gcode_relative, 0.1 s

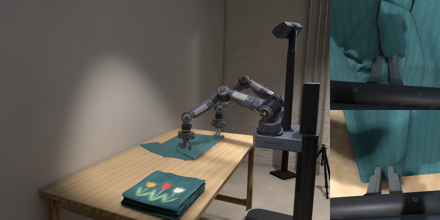R 521 -238 24, 0 0 -100, 100 -1 0, 11. L 609 239 20, 0 0 -100, -100 0 0, 10. Base. Camera -162 2023 604, 46 -87 -16, -88 -47 0

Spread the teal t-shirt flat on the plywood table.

T1 G91 G1 X3.4 Y0.0 Z-0.4 A0.0 B0.0 C0.0 S5.3
T2 G91 G1 X2.7 Y-0.8 Z-0.1 A0.0 B0.0 C0.0 S6.7
